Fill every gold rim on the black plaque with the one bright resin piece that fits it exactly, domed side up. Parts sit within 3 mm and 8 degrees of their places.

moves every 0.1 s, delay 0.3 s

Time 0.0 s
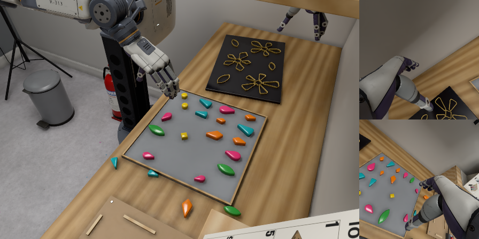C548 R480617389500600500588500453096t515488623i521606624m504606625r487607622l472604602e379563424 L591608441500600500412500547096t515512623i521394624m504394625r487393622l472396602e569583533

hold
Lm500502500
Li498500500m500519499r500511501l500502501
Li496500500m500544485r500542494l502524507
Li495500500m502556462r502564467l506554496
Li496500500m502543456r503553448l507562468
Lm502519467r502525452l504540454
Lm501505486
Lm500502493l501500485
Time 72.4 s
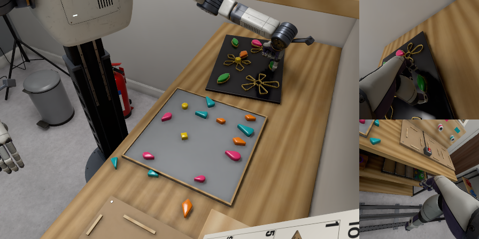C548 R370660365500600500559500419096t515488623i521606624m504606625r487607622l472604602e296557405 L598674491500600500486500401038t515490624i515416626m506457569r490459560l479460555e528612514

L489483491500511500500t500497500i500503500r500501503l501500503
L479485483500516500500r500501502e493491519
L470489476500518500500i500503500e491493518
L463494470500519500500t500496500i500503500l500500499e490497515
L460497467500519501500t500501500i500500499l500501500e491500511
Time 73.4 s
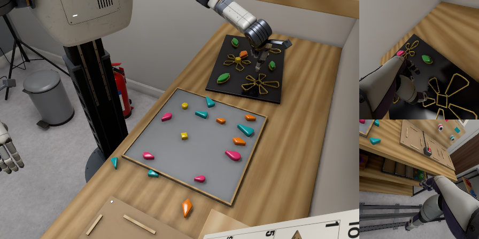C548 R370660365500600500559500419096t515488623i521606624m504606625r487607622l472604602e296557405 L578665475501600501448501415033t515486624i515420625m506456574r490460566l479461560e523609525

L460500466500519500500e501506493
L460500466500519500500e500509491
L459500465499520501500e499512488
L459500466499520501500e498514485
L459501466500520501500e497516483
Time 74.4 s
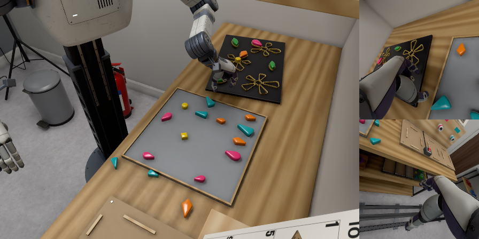C548 R370660365500600500559500419096t515488623i521606624m504606625r487607622l472604602e296557405 L535665441500600501405500469033t515486624i515420625m506456574r490460566l479461560e521619515

L459500466500520500500
L459500466500520500500
L459501466500519501500e492514470
L459500467500519501500e493512469
L460500467499520500500e491512468
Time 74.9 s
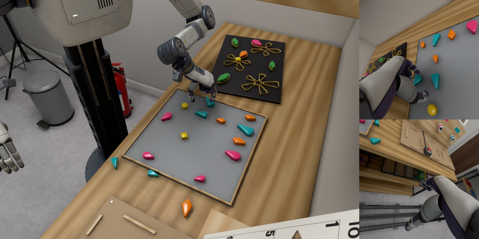C548 R370660365500600500559500419096t515488623i521606624m504606625r487607622l472604602e296557405 L514665424501600500400501504033t515486624i515420625m506456574r490460566l479461560e517629502

L459500466499520500500e490511468
L459500466500520501500e489509467
L459500466500519501500e488507466
L459500466500520501500e488507466
L459500466499520500500e488505466
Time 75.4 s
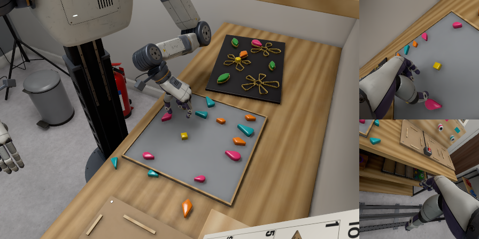C548 R370660365500600500559500419096t515488623i521606624m504606625r487607622l472604602e296557405 L492665407501600500408501538033t515486624i515420625m506456574r490460566l479461560e512636485

L459500466499520500500e488503466
L460500467500519500500e487501467
L459500466500520501500e486499467
L459501466500520501500e486498467
L460504467500519501500e487497469
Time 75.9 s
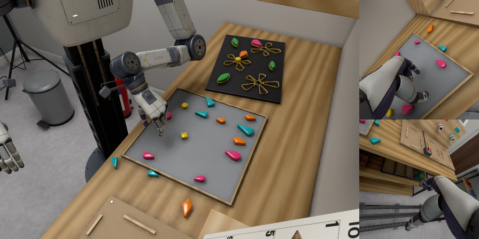C548 R370660365500600500559500419096t515488623i521606624m504606625r487607622l472604602e296557405 L471665389501600500426500568033t515486624i515420625m506456574r490460566l479461560e505638467

L462507469499519501500e489496473
L467509473499519501500
L476509480499517500500
L484508487500513500500
L493505494500507501500
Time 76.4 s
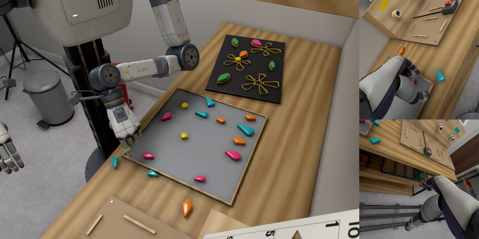C548 R370660365500600500559500419096t515488623i521606624m504606625r487607622l472604602e296557405 L450666373500600501454500589033t515486624i515420625m506456574r490460566l479461560e497637450

L498502498
hold
hold
L501509501
L501518501t500495500i500505500
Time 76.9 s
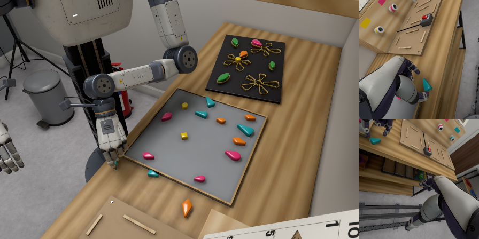C548 R370660365500600500559500419096t515488623i521606624m504606625r487607622l472604602e296557405 L442670366500600500472500596033t515486624i515420625m506456574r490460566l479461560e496636446

L501518501
L501512500t500495500
L501507500t500496500i500504500
L500504500t500496500i500504500
Lt500496500
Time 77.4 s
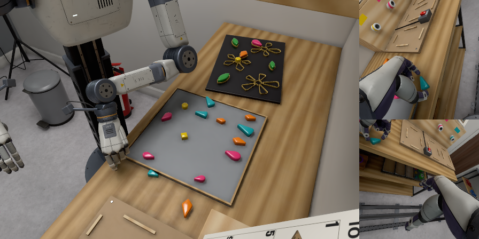C548 R370660365500600500559500419096t515488623i521606624m504606625r487607622l472604602e296557405 L442675367500600500472500596028t515483624i515423625m506456574r490460566l479461560e496637447

Lt500496500i500504500
Lt500497499i500503500
L500499500t500493499i501507499m500500497r500500497l500500497
L500495500i501508499l501500497
L500490500t500492499i501509499m500500497r500500497
L500486500t501491499m500500497r500500497l501499498e503497494
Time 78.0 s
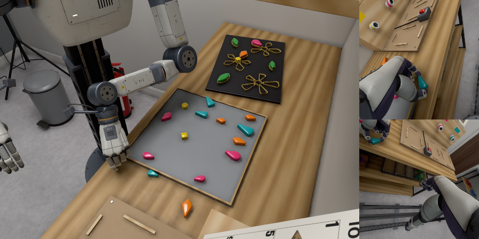C548 R370660365500600500559500419096t515488623i521606624m504606625r487607622l472604602e296557405 L442677367500600500471500596022t515479625i515427625m506456574r490460566l479461560e496637448

L501484500m500500497r500500497l500500498
L507482500500502500500t501491498i501509498m500500497l500500498
L516480501500504500500m500500497r500500497l500500498
L531483504500505500500
L543488507500506500500m500500497r500499497l500499498
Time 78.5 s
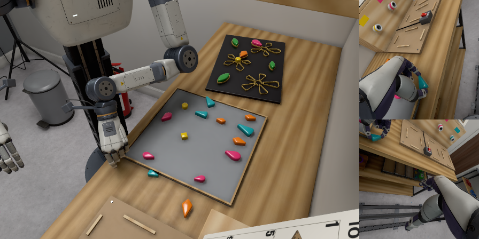C548 R370660365500600500559500419096t515488623i521606624m504606625r487607622l472604602e296557405 L442672367500600500471500596021t515478625i515428626m506456569r490460561l479460556e497636446

L552493509500507500500e546484523
L557496511500507500500m500500497l500499498e548480528
L558498512500507500500m500499498r499499499l500499498e546478532
L557500515500507500500e542477535
L556500517500507500500e539474537
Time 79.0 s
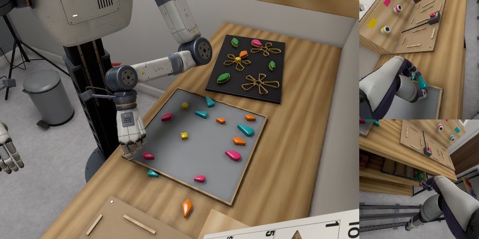C548 R370660365500600500559500419096t515488623i521606624m504606625r487607622l472604602e296557405 L459664369500600500481500598021t515479624i515428625m506456565r491459558l479459553e512631452

L557500519501507500500r500499499e536471539
L555500520500506500500e531469539
L554500523500506500500
L553500525500507501500
L554500527500507500500
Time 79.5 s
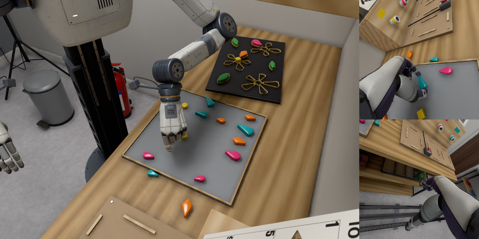C548 R370660365500600500559500419096t515488623i521606624m504606625r487607622l472604602e296557405 L489664376500600500493500600022t515479624i515428625m506455563r490458557l478458551e534619470

L552500530500507500500
L550500532500506500500
L548500534500506500500
L547501536500507500500
L545501538500507500500
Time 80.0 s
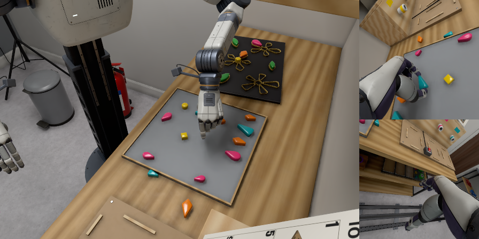C548 R370660365500600500559500419096t515488623i521606624m504606625r487607622l472604602e296557405 L516664389500600500505500600022t515479624i515428625m506455563r490458556l478458551e546601490

L544500539501507500500
L542500542501507501500
L540500543500507501500
L538500545500507500500
L536500546500507500500
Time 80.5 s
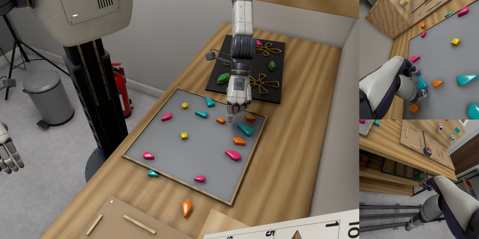C548 R370660365500600500559500419096t515488623i521606624m504606625r487607622l472604602e296557405 L541664407500600500517500599022t515479624i515428625m506455563r490458556l478458551e549584506

L534500547500507500500
L533500549500507500500
L530500550500507500500
L528501551500507500500
L528502553500507500500
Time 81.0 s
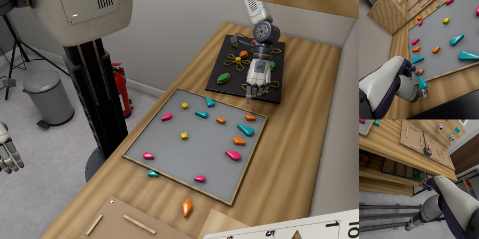C548 R370660365500600500559500419096t515488623i521606624m504606625r487607622l472604602e296557405 L561664430500600500529500596022t515479624i515428625m506455563r490458556l478458551e546573517

L526504553501507500500
L522506550501508500500
L518508545501507500500
L513509534500506500500
L508508521500505500500
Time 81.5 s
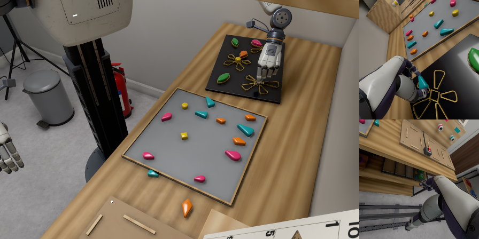C548 R370660365500600500559500419096t515488623i521606624m504606625r487607622l472604602e296557405 L576664456500600500540500592022t515479624i515428625m506455563r490458556l478458551e544567523

L504505510
hold
hold
hold
L500505499
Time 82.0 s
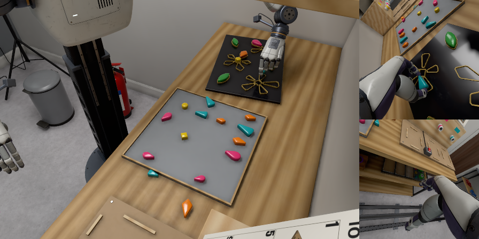C548 R370660365500600500559500419096t515488623i521606624m504606625r487607622l472604602e296557405 L582668472500600500548500587022t515479624i515428625m506455563r490458556l478458551e544569522

L500509499499500500500
L500510499
L500508500
L500506500
L500505500
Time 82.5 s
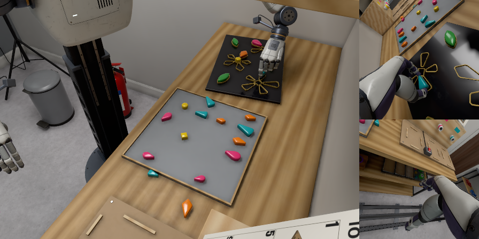C548 R370660365500600500559500419096t515488623i521606624m504606625r487607622l472604602e296557405 L582670471500600499549501587022t515479624i515428625m506455563r490458556l478458551e544570522

L501504501
Lt501493499i500506499r500499500
Lt500498500i500502500
L501503501t500501500i500499500r500501500
Lt500503500i500497500r500501500
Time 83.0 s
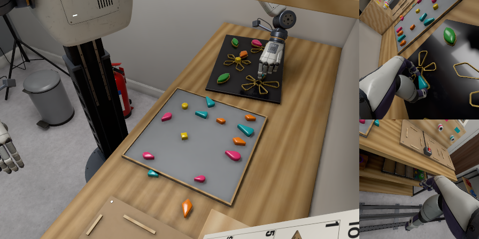C548 R370660365500600500559500419096t515488623i521606624m504606625r487607622l472604602e296557405 L582673471500600499549501587022t515479624i515428625m506455563r490458556l478458551e544573521

Lt500504500i500495500
Lt500504500i500496500
hold
Li500496501
L500501500i500495501
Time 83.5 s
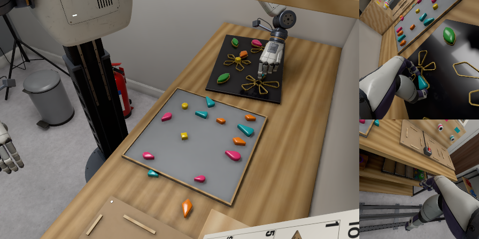C548 R370660365500600500559500419096t515488623i521606624m504606625r487607622l472604602e296557405 L582673472500600499549501587025t515481624i515426625m506455563r490458556l478458551e544573521

L500497500
L499492498500499500500i500496500
L497485493500495500500i499500500m500501503r500501502l500501502
L493482486500491500500t500499500i500501500m500501511r500501510l501503509
L486485473500487500500t500494500i500506500m500501510r500501508l501502507
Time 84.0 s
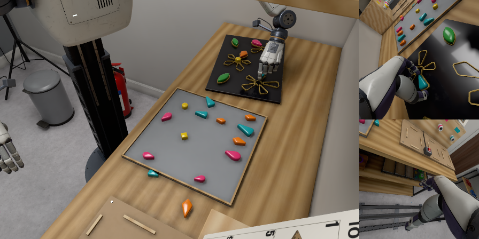C548 R370660365500600500559500419096t515488623i521606624m504606625r487607622l472604602e296557405 L582673472500600499549501587030t515484624i515422626m506455563r490458556l478458551e544572521

L480490461500485500500t500499500i500501500m500500508r500500507l501501506
L476494452500484500500i500501500
L473496449501484500500l500500501
L472498451500485500500
L472499452500485500500
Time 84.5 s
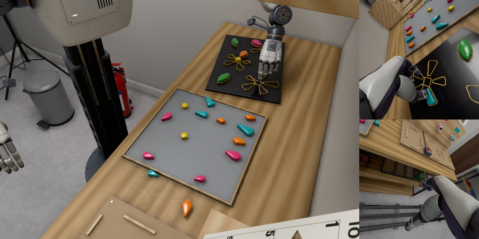C548 R370660365500600500559500419096t515488623i521606624m504606625r487607622l472604602e296557405 L577666462500600499533501594025t515481624i515424625m506457573r490460565l479461558e543565524

L473500457499486500500
L475500462499488500500
L477500467500489500500
L477500467500489500500e506513487
L476500467500489500500e506516485
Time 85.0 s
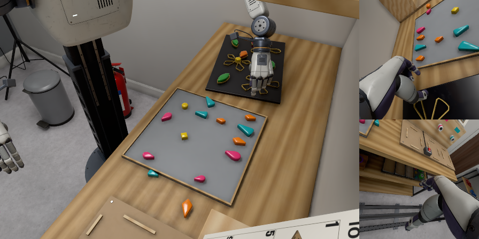C548 R370660365500600500559500419096t515488623i521606624m504606625r487607622l472604602e296557405 L563665437500600500507500600028t515483624i515423625m506457575r490459566l479461559e544568522

L476499466500488500500e503523487
L471501463500486500500
L466501458500485500500
L463500455500484500500
L461499454500483500500
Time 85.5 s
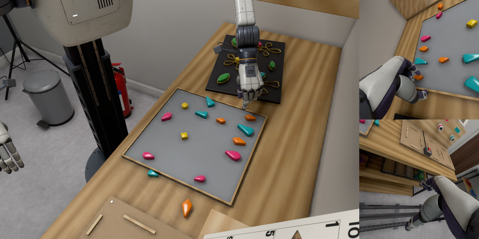C548 R370660365500600500559500419096t515488623i521606624m504606625r487607622l472604602e296557405 L550665420500600500488500599028t515483624i515423625m506457575r490459566l479461559e546577516

L460499456500483499500
L459499457500484499500
L458500459500484500500
L456500460500484500500e476544445
L455501461500484499500e471540442
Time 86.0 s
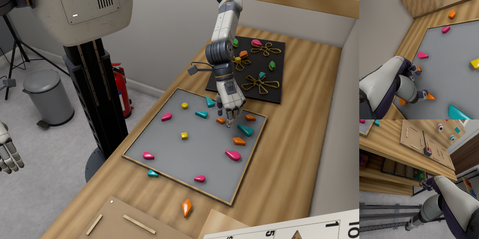C548 R370660365500600500559500419096t515488623i521606624m504606625r487607622l472604602e296557405 L531665398500600500461499592028t515483624i515423625m506457575r490459566l479461559e543601500

L454500461500484499500e466535441
L453500462500484500500e461530442
L453500464500484500500e458524443
L451502465500484500500e454520444
L452504467500484499500e456511446
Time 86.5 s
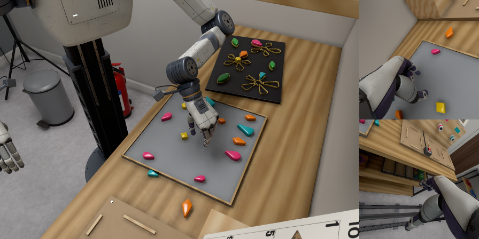C548 R370660365500600500559500419096t515488623i521606624m504606625r487607622l472604602e296557405 L508665378500600500436500577028t515483624i515423625m506457575r490459566l479461559e529623472

L454507470500484499500e456505451
L459509474500485500500e456503460
L468510480500487500500e462502471
L479509487500489500500
L490506494500493500500
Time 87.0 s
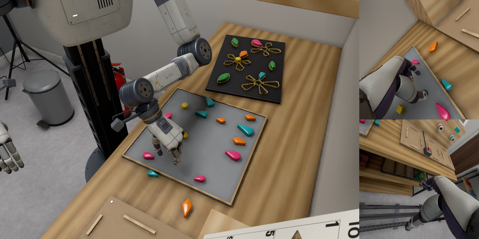C548 R370660365500600500559500419096t515488623i521606624m504606625r487607622l472604602e296557405 L483666361500600500417500555028t515483624i515423625m506457575r490459566l479461559e506632445

hold
hold
hold
hold
L500509500
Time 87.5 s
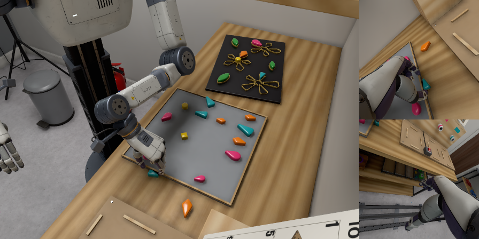C548 R370660365500600500559500419096t515488623i521606624m504606625r487607622l472604602e296557405 L473670355500600500409500541028t515483624i515423625m506457575r490459566l479461559e494632436

L501517501t500495500i500505500
L501517501
L501511500t500495500i500506500
L500506500t500496500i500506500
L500504500t500496500i500506500
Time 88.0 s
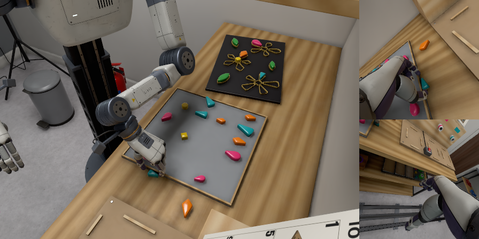C548 R370660365500600500559500419096t515488623i521606624m504606625r487607622l472604602e296557405 L473673355500600500409500541027t515482624i515424626m506457575r490459566l479461559e493633437

Lt500496500i500506500
Lt500498499i500503499m500500499
Lt501493498i501507498m500500497r500500498l500500498
L500499500t501491498i502508498r500500497l501500497
L500495500i501509498m500500497
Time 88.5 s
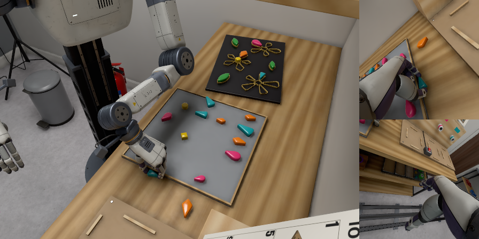C548 R370660365500600500559500419096t515488623i521606624m504606625r487607622l472604602e296557405 L474677355500600500409500542018t515477625i515431626m507457575r490459566l479461559e493633438

L500489500m500500497r500500497l501499497
L500486500m500500497r500500497
L501485501m500500497l500500498
L505482505500501500500m500500497r500500497l500500498
L510480512500502500500e517498507
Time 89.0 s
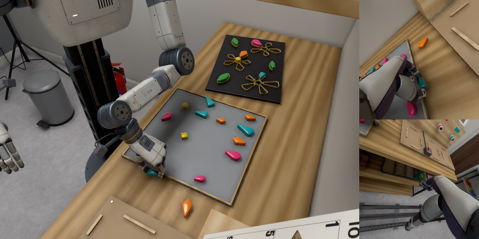C548 R370660365500600500559500419096t515488623i521606624m504606625r487607622l472604602e296557405 L474675355500600500409500542017t515477624i515432625m507456571r490460563l479461556e493633438

L519483523500503500500m500500497r500500497l500499498e527500519
L528488534500504500500e533501531
L534494542501504500500m500500497r499499498l500499498e535502542
L537497545501504500500e536499548
L537499545500504500500e535495551
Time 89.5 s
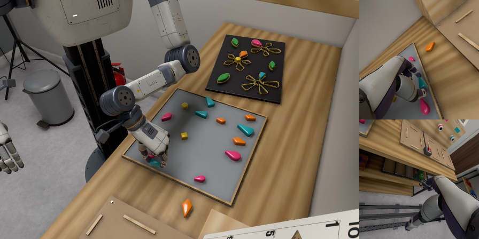C548 R370660365500600500559500419096t515488623i521606624m504606625r487607622l472604602e296557405 L478666360500600500410500544017t515477624i515432625m507456566r491460559l479460553e500632441

L537499545500504500500m500499499r500499499l500499499e534490554
L537500546501504500500e533486556
L538500546501504500500e531480557
L538501546500504500500r500498499e530474559
L538500546500504500500
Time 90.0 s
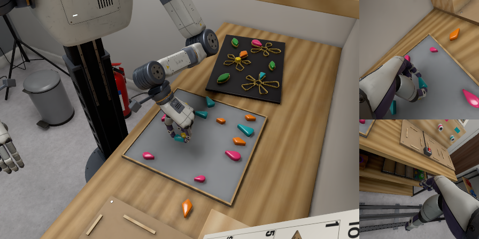C548 R370660365500600500559500419096t515488623i521606624m504606625r487607622l472604602e296557405 L497664382500600500414500550017t515477624i515432625m507456563r490459557l478459551e518631465

L537500546500504500500
L537500546500504500500
L537500546500504500500
L538500545500504500500
L538500545500504500500
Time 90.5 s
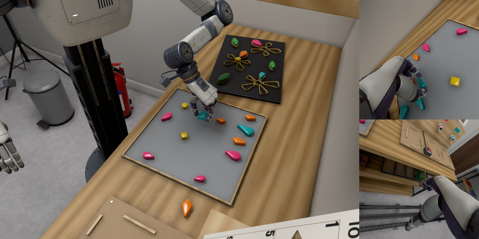C548 R370660365500600500559500419096t515488623i521606624m504606625r487607622l472604602e296557405 L516664406500600500418500557018t515477624i515432625m507455563r490457556l478458551e533617495

L537500546500504501500
L537500546500504501500
L538500546500504500500
L538499546500504500500
L538500546500504500500
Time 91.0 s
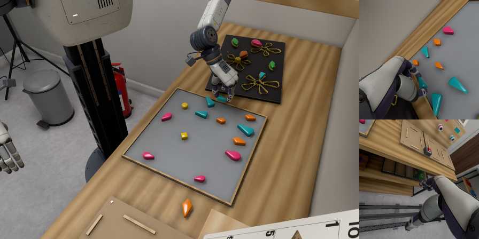C548 R370660365500600500559500419096t515488623i521606624m504606625r487607622l472604602e296557405 L536664429500600500422500563018t515477624i515432625m507455563r490457556l478458551e541586519

L537502545500504500500
L537504545500504500500
L534506543500504500500
L530508538500504500500
L523508529501503500500
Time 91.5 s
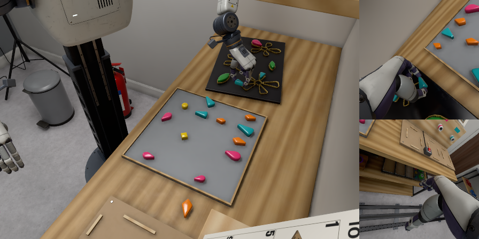C548 R370660365500600500559500419096t515488623i521606624m504606625r487607622l472604602e296557405 L556664452500600500427500568018t515477624i515432625m507455563r490457556l478458551e542555525

L515507519501502500500t500491498
L507505509
hold
hold
hold
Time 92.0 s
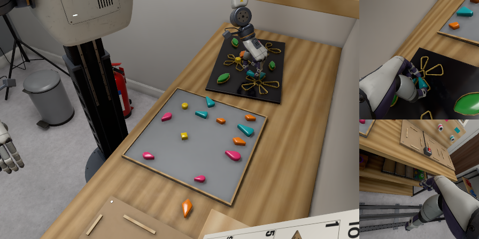C548 R370660365500600500559500419096t515488623i521606624m504606625r487607622l472604602e296557405 L570668469500600500431500572018t515477624i515432625m507455563r490457556l478458551e540549526

L501504499500501500500
L501509498
L501510498
L501509499499500500500
L500506500
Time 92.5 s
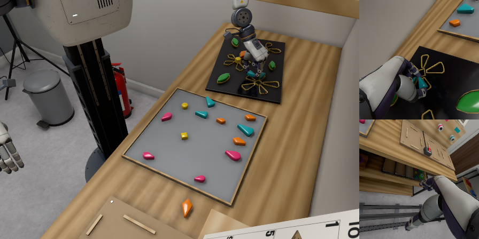C548 R370660365500600500559500419096t515488623i521606624m504606625r487607622l472604602e296557405 L571669469500600500432500573018t515476624i515432625m507455563r490457556l478458551e540550527

L500505500
L499503500
L499503501t500494499i501506499
Lt500498500i500502500
L499503501t500501500i500499500
